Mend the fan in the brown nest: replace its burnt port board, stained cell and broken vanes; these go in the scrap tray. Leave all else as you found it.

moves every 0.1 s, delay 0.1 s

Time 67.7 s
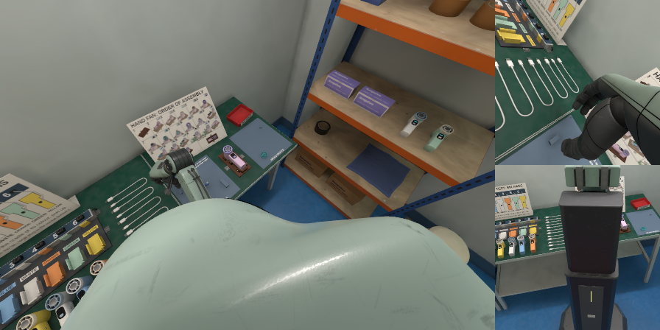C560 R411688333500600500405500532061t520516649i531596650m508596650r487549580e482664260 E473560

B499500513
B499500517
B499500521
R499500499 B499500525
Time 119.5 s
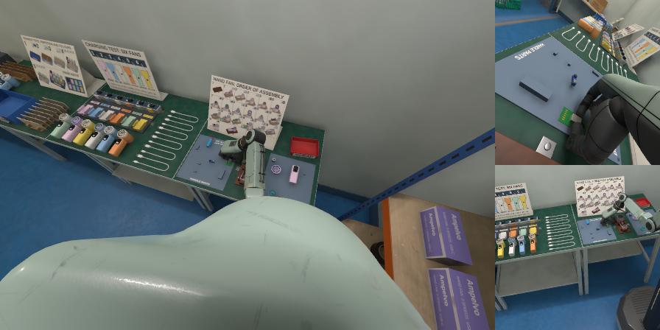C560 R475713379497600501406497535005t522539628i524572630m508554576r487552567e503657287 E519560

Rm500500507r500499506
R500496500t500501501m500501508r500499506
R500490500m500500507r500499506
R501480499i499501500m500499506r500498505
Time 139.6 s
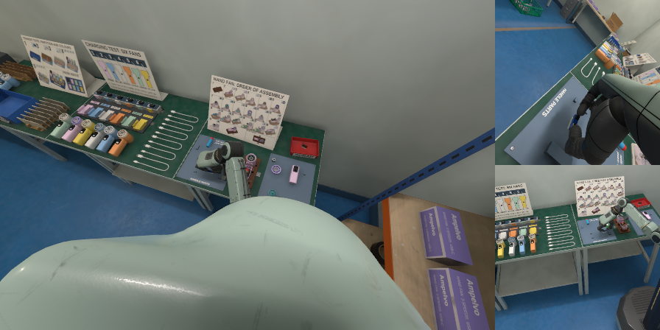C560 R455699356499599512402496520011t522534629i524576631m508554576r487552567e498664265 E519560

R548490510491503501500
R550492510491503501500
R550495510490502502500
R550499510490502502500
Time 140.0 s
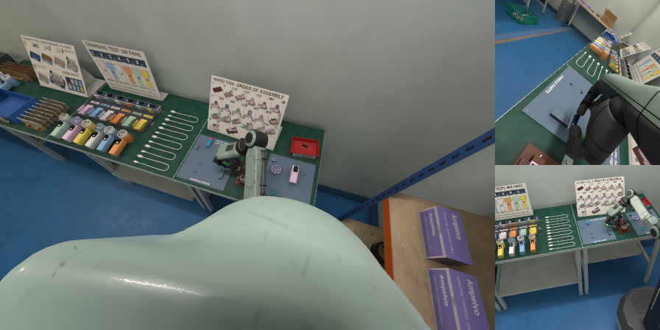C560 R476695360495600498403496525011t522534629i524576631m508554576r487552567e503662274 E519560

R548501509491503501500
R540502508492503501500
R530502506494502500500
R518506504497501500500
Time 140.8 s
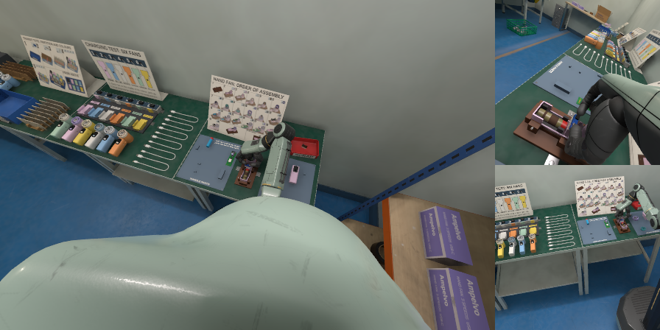C560 R499698363491598483405496530011t522534629i524576631m508554576r487552567e513656287 E519560

hold
hold
R501501499501500500500
R501501499502499501500
R500501500
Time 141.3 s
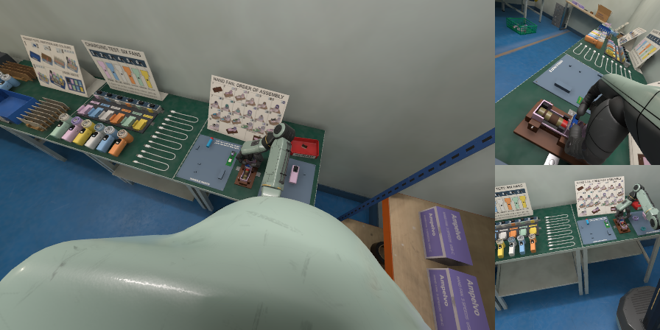C560 R499698363491598484404496529011t522534629i524576631m508554576r487552567e513656286 E519560

R500501501
R501502501
R501502501
R500501501
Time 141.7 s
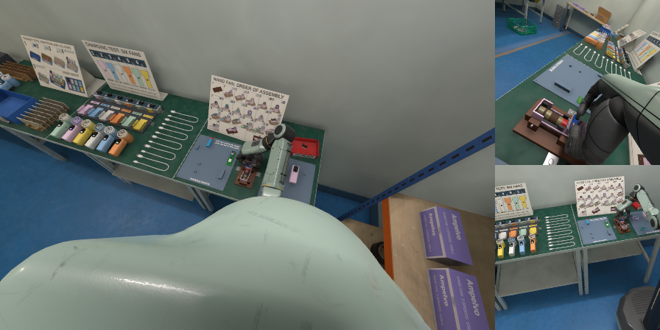C560 R499699364491598485404495529011t522534629i524576631m508554576r487552567e513656286 E519560

R500501501
R500502500503500499500
R500502498506500498500
R499503496508500497500
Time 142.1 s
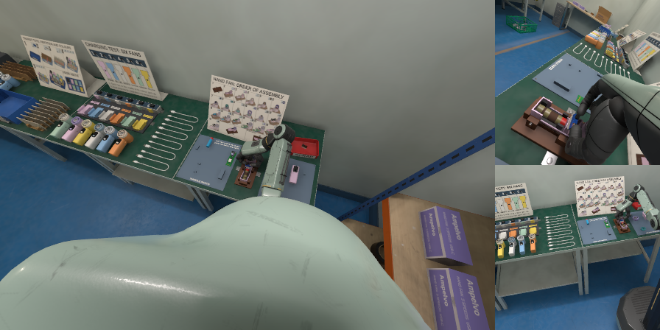C560 R499699364492599488404495529011t522534629i524576630m508554576r487552567e513657286 E519560

R499504496509500497500
R499504496
hold
R500504499500500500500
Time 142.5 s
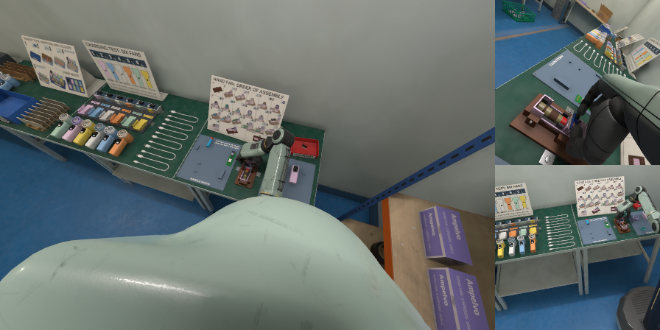C560 R499699364495600498404496528011t521535628i523576630m508554576r487552567e511659280 E519560

hold
hold
R500502499
R500500500
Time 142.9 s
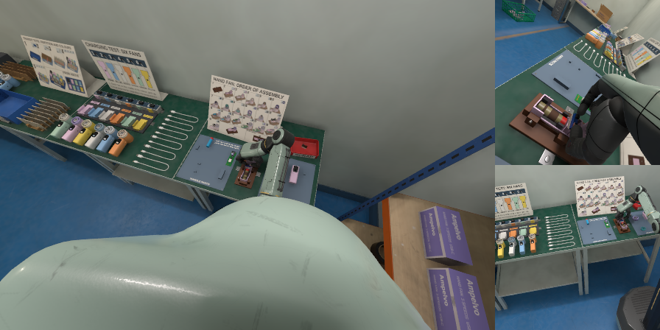C560 R499699364495600498404496528011t521535629i523576630m508554576r487552567e511659280 E519560

R500498501
R500496500
R500495500
hold
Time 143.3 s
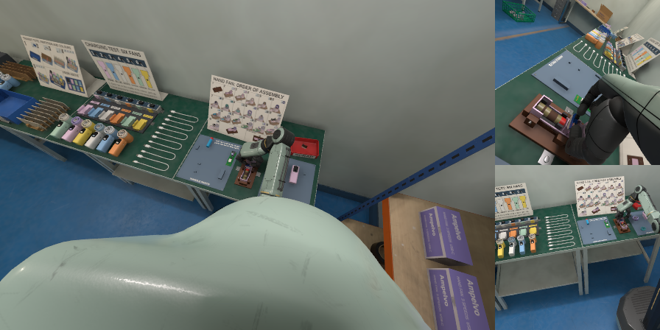C560 R499698364495600498404496528011t522535629i524576630m508554576r487552567e511659280 E519560

hold
hold
R500500500499501500500
R500500500498502500500
R500501501497502500500
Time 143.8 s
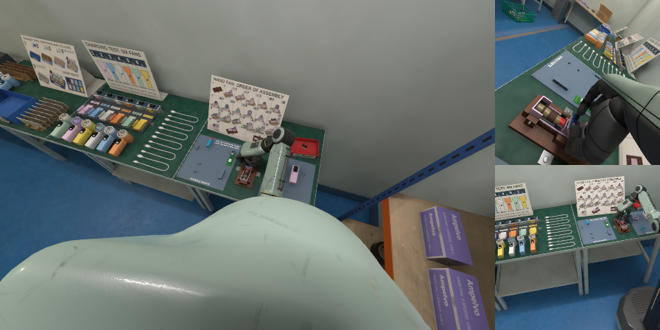C560 R499698364495600497404496529011t522535629i524576630m508554576r487552567e511659280 E519560

hold
R500500500498501500500
R500500500497502500500
R500501500498502500500
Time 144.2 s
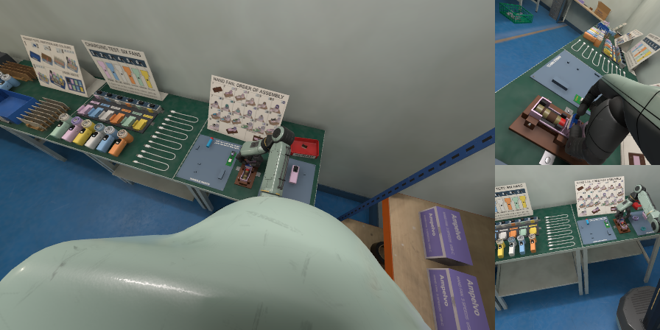C560 R499698364495600494405497531011t522535629i524576630m508554576r487552567e512658281 E519560

R500501500498502500500t499506497i501493498
R500500501498502500500
R500500501498502499500
R500500500498502499500
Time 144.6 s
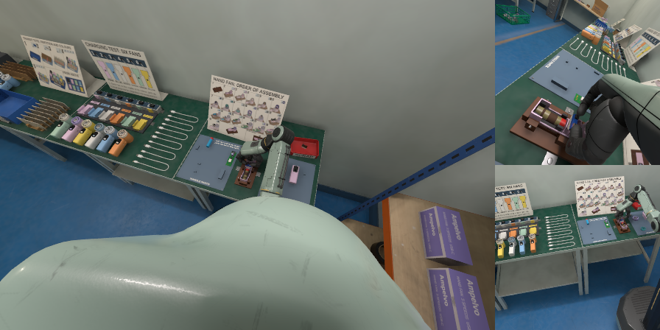C560 R499698364494599490406498534011t521535629i523576631m508554576r487552567e512658282 E519560

R500500500498501500500
hold
hold
hold
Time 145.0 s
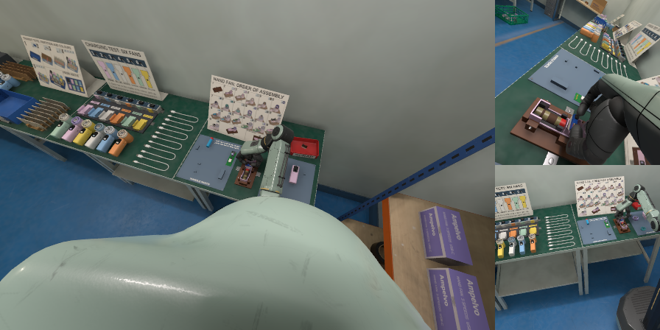C560 R499698364495599488407500536011t521535629i523576631m508554576r487552567e512658283 E519560

R501501500498503503500
R501501501497505506500
R501501501497504505500
R501502501
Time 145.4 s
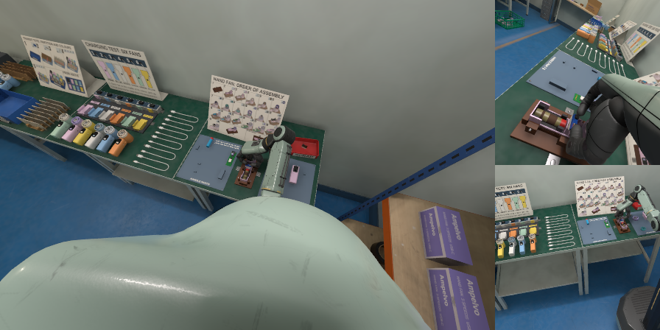C560 R500699364490598486408496540011t521535629i523576631m508554576r487552567e513658283 E519560

R500502501499500501500
R500501501
hold
hold
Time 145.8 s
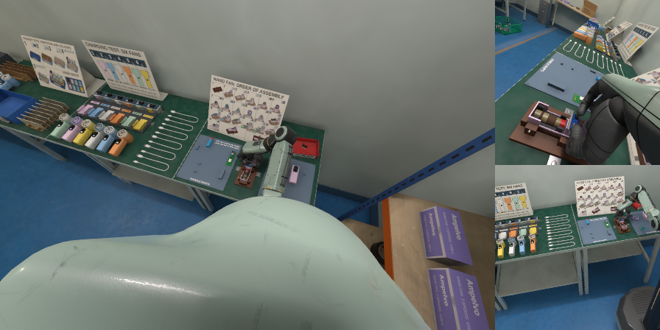C560 R500699365487598484409495541011t521535629i523576631m508554576r487552567e513657284 E519560

hold
R500500499505500498500
R500500497511499497500
R500500496513499497500
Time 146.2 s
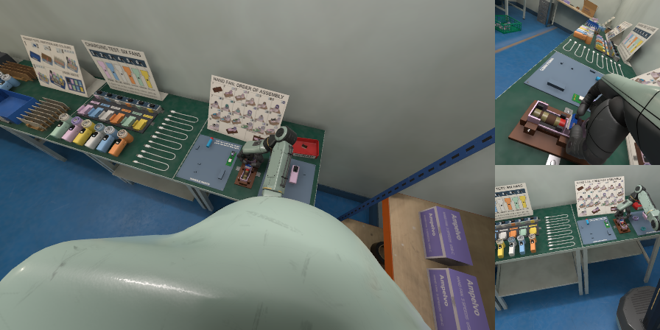C560 R500699365489598487409495541011t521535629i523576631m508554576r487552567e513658283 E519560

R499501496513500496500
R499502496512500496500
R499502497511500497500
R499501498507500498500
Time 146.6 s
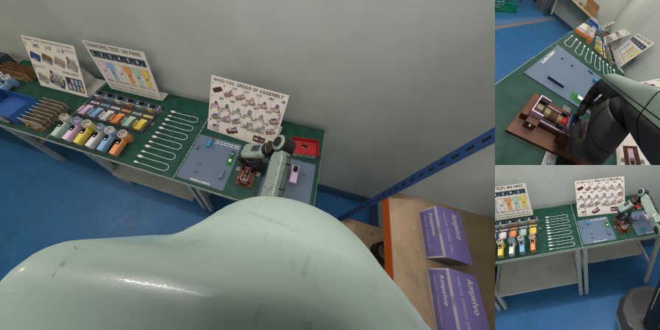C560 R500700364494600506408492539011t521535629i523576631m508554576r487552567e510662272 E519560

hold
Rt501505498
R500501500
hold
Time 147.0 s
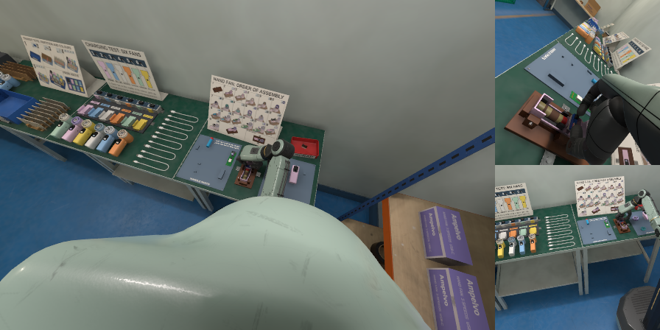C560 R500700364496599513408492538011t521535629i523576631m508554576r487552567e509663269 E519560

hold
R500501500501500500500
R500503500502501500500
R500505499
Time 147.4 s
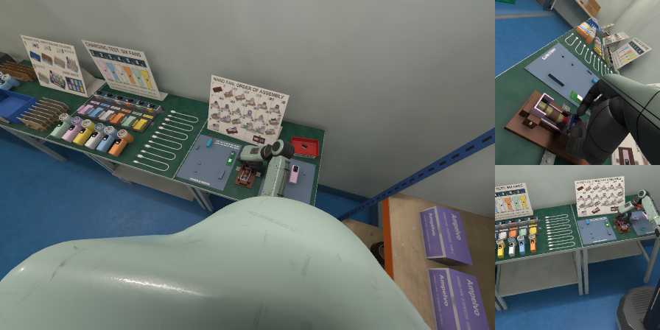C560 R499700364496599513408491538011t521535629i523576631m508554576r487552567e509663268 E519560

R500506500
R500507500
R500506500
R500504500
